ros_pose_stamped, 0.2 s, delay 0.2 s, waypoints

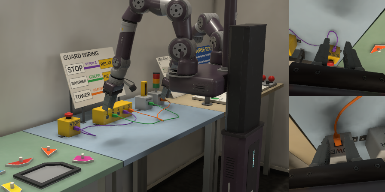R 546 -428 63, 33 -1 -94, 1 100 -1, 34. L 393 286 169, 32 5 -95, -15 99 1, 34. Base. Camera -800 1647 640, 57 -79 -23, -81 -59 1
right_pose: {position: {x: 0.5457, y: -0.4282, z: 0.0633}, orientation: {x: 0.004, y: 0.986, z: -0.003, w: 0.166}}
right_gripper: {position: 0.0338}
left_pose: {position: {x: 0.3929, y: 0.2863, z: 0.1689}, orientation: {x: -0.073, y: 0.984, z: 0.016, w: 0.162}}
left_gripper: {position: 0.0338}
base: {forward: 0.0000, left: 0.0000, turn_left: 0.000}

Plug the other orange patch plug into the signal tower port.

right_pose: {position: {x: 0.5118, y: -0.4277, z: 0.1332}, orientation: {x: 0.006, y: 0.987, z: 0.001, w: 0.160}}
right_gripper: {position: 0.0755}
left_pose: {position: {x: 0.3922, y: 0.2865, z: 0.1691}, orientation: {x: -0.073, y: 0.984, z: 0.015, w: 0.162}}
left_gripper: {position: 0.0940}
base: {forward: 0.0001, left: 0.0000, turn_left: 0.001}
